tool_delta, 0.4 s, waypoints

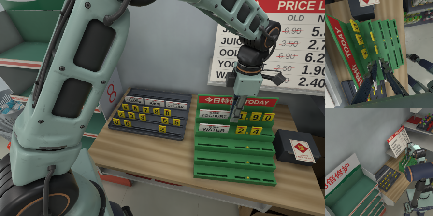R 228 446 430, 2 100 1, -16 1 -99, 15. Base. Camera 658, -4 68 73, 100 5 0

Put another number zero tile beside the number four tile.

R350497504500499503512 B500500500
